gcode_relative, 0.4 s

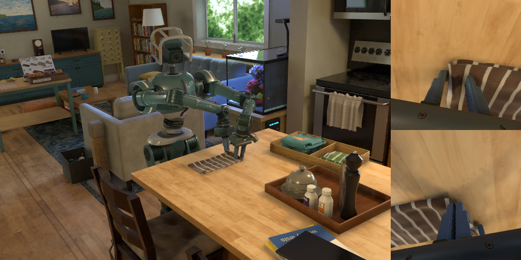R 434 60 34, 24 -9 -97, 7 99 -7, 3. L 523 68 19, -15 -5 -99, -2 -100 5, 33. Base. Camera 1942 -1189 843, -77 54 -33, 58 81 -5

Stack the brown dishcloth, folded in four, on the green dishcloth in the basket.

T1 G91 G1 X0.0 Y0.0 Z0.0 A0.0 B0.0 C0.0 S0.0
T2 G91 G1 X0.2 Y0.6 Z-6.5
